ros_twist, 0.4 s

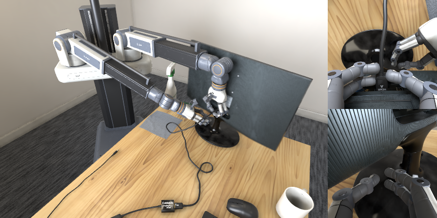R 553 523 38, 27 86 -43, 96 -29 1, 8, tips 0 -14 145, 12 12 147, -12 10 146. L 616 518 128, -6 4 -100, -94 -35 4, 10, tips 0 14 128, 12 -11 129, -12 -16 131. Camera 1268 142 680, -79 16 -59, 20 98 -1

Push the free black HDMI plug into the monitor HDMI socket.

right_twist: {linear: {x: 0.000, y: 0.000, z: 0.000}, angular: {x: 0.00, y: 0.00, z: 0.00}}
right_gripper: {position: 0.011}
right_thumb: {thumb_x: 0.000, thumb_y: 0.000, thumb_z: 0.000}
right_index: {index_x: 0.000, index_y: 0.000, index_z: 0.000}
right_middle: {middle_x: 0.000, middle_y: 0.003, middle_z: -0.001}
left_twist: {linear: {x: -0.004, y: 0.010, z: -0.001}, angular: {x: 0.00, y: 0.00, z: 0.00}}
left_gripper: {position: 0.000}
left_thumb: {thumb_x: 0.000, thumb_y: 0.000, thumb_z: 0.000}
left_index: {index_x: 0.000, index_y: 0.000, index_z: 0.000}
left_middle: {middle_x: 0.000, middle_y: 0.000, middle_z: 0.000}
